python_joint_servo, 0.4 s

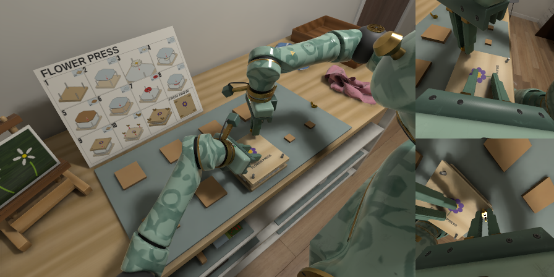R joints 111 31 -92 105 -121 109 -18, 506 -108 75, 0 0 -100, 84 -54 0, 12. L joints 65 29 -56 116 -120 75 -44, 454 -41 64, -3 -80 -59, -100 5 -1, 30. Torso joints 184. Base. Camera 173 319 595, 55 -41 -73, -63 -78 -3
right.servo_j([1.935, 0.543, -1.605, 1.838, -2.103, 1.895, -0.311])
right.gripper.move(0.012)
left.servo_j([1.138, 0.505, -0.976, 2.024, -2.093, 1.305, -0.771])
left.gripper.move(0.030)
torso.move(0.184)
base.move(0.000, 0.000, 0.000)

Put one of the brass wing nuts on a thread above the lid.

right.servo_j([1.924, 0.543, -1.609, 1.837, -2.110, 1.885, -0.307])
right.gripper.move(0.036)
left.servo_j([1.138, 0.503, -0.988, 2.020, -2.107, 1.307, -0.770])
